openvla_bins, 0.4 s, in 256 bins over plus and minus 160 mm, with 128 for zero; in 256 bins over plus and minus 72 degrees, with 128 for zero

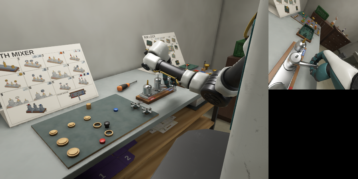R 180 -18 954, -2 91 41, 81 -22 54, 13, tips 15 43 120, 25 69 127, 7 73 127, -10 43 56, -22 42 51. Base. Camera 434, 2 -92 -39

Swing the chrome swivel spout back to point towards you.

128 128 128 128 129 128 0 128 128 128 128 128 128 128 128 128 128 128 128 128 128 128 128 128 128
